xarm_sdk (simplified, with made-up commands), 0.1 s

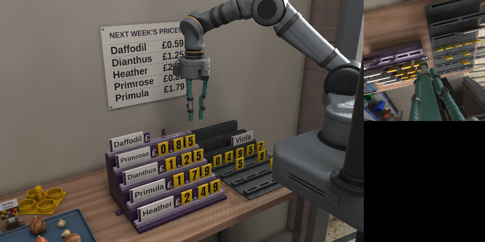R 542 138 236, 1 1 -100, 51 -86 0, 30. Base. Camera -351 717 623, 80 -48 -36, -52 -86 -2
arm.set_servo_cartesian([542.4, 138.2, 236.2, -179.8, -0.6, 30.5])
arm.set_gripper_position(197)
base.move(0.0, 0.0, 0.0)

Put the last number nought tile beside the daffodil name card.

arm.set_servo_cartesian([536.4, 95.8, 205.9, -179.7, -0.3, 30.5])
base.move(0.0, -0.1, 0.0)
